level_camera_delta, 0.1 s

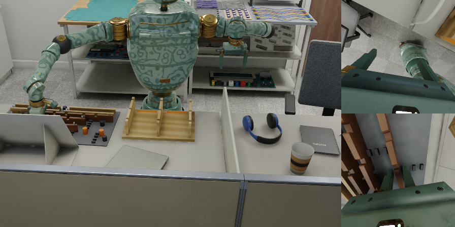R -596 971 1458, 0 100 1, 1 1 -100, 26. L 324 773 1733, 0 100 0, -99 0 -13, 110. Base. Camera 1007, 1 52 85, 100 -1 0

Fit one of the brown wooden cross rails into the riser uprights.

R500503500500500500500 L500500500 B500500500
